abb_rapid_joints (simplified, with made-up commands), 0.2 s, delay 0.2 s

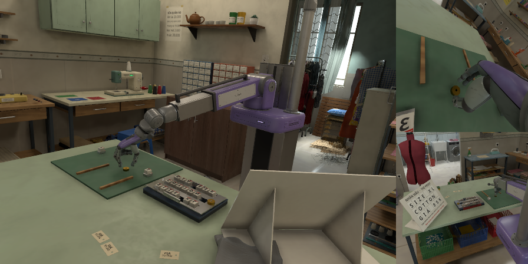R joints 7 77 174 -21 -45 37, 784 -129 40, 0 0 -100, 84 -55 0, 36, tips 15 22 122, 24 72 123, 6 73 123, -8 31 79, -18 32 70. Torso joints 668. Base. Camera 1354 862 518, -68 -68 -27, -72 69 8
MoveAbsJ [7.4,77.1,173.8,-21.5,-45.1,36.6], v10, fine, tool0;
g_MoveTo 35.6;
Set_thumb [14.8,22.1,122.0];
Set_index [24.0,72.5,123.0];
Set_middle [6.2,72.8,122.7];
Set_ring [-8.5,31.0,78.5];
Set_little [-18.1,32.2,70.3];
Set_torso [667.8];
Set_base [0.0,0.0,0.0];

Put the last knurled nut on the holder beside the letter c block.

MoveAbsJ [7.3,75.7,178.4,-22.0,-43.7,37.4], v100, fine, tool0;
g_MoveTo 35.7;
Set_thumb [14.9,21.8,122.1];
Set_index [24.2,72.2,123.1];
Set_middle [6.4,72.8,123.1];
Set_ring [-8.5,30.9,78.0];
Set_little [-17.7,32.9,70.7];
